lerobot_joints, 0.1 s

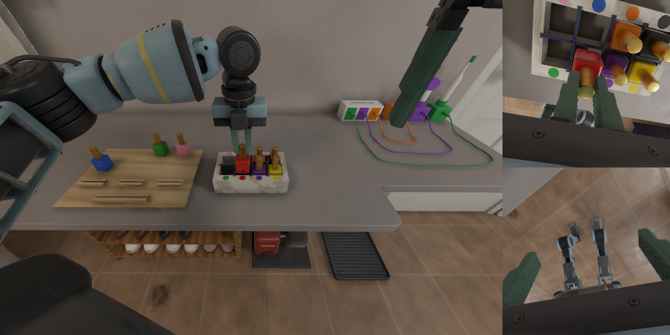R joints 161 26 -85 93 -53 108 -105, 422 -100 328, 0 0 -100, 0 -100 0, 110. L joints 134 35 -88 88 99 -97 74, 568 190 127, 1 -1 -100, 35 -94 1, 17. Torso joints 319. Base. Camera 220 30 406, 69 27 -67, 36 -93 0
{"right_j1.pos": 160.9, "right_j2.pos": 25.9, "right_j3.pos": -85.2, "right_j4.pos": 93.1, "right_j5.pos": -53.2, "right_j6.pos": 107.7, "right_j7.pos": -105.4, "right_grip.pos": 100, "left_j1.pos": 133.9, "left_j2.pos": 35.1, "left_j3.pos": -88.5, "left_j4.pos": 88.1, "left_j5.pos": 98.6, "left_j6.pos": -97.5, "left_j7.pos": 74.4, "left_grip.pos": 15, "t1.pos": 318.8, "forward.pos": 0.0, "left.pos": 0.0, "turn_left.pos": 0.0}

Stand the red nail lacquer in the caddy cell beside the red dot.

{"right_j1.pos": 160.9, "right_j2.pos": 25.9, "right_j3.pos": -85.2, "right_j4.pos": 93.1, "right_j5.pos": -53.1, "right_j6.pos": 107.7, "right_j7.pos": -105.4, "right_grip.pos": 100, "left_j1.pos": 132.2, "left_j2.pos": 35.5, "left_j3.pos": -88.9, "left_j4.pos": 89.0, "left_j5.pos": 97.3, "left_j6.pos": -96.0, "left_j7.pos": 74.7, "left_grip.pos": 0, "t1.pos": 318.8, "forward.pos": -0.1, "left.pos": 0.0, "turn_left.pos": 0.0}
